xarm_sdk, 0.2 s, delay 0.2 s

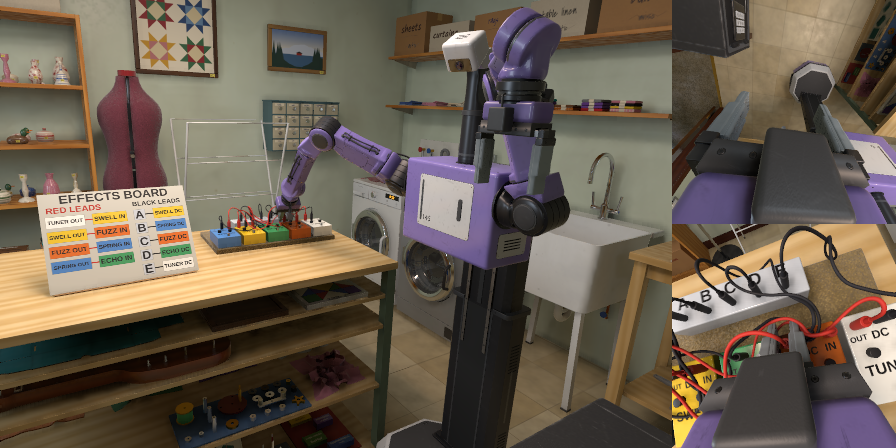R 242 -812 943, -9 -66 -74, -99 14 0, 17. L 384 395 1303, 0 0 -100, 0 -100 0, 94. Base. Camera 982 864 1413, -49 -83 -26, -86 50 3
right.set_servo_cartesian([242.2, -812.5, 942.9, -179.9, -42.1, -98.2])
right.set_gripper_position(155)
left.set_servo_cartesian([383.9, 394.7, 1302.9, 180.0, 0.1, 0.0])
left.set_gripper_position(850)
base.move(0.0, 0.0, 0.0)

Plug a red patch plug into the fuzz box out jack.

right.set_servo_cartesian([242.4, -804.5, 949.3, -179.9, -42.2, -98.1])
right.set_gripper_position(160)
left.set_servo_cartesian([383.1, 394.0, 1303.6, 180.0, 0.0, 0.0])
base.move(-0.1, 0.0, 0.0)
